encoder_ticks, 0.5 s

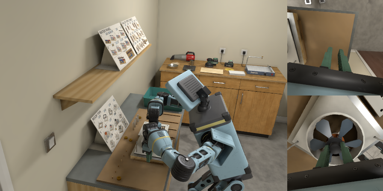R joints 119 18 -85 105 94 -95 -49, 431 -19 119, 0 1 -100, -68 -73 -1, 29. L joints 136 60 -94 118 104 -97 42, 428 281 182, 1 1 -100, 29 96 1, 17. Torso joints 409. Base. Camera 330 1455 1141, 11 -90 -42, -99 -12 2
3401,2251,1084,3245,3116,972,1487,29,3597,2727,983,3393,3236,939,2527,17,409,0,0,2048

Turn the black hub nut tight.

3403,2251,1073,3241,3122,981,1973,0,3592,2727,980,3393,3233,942,2527,17,411,0,0,2048
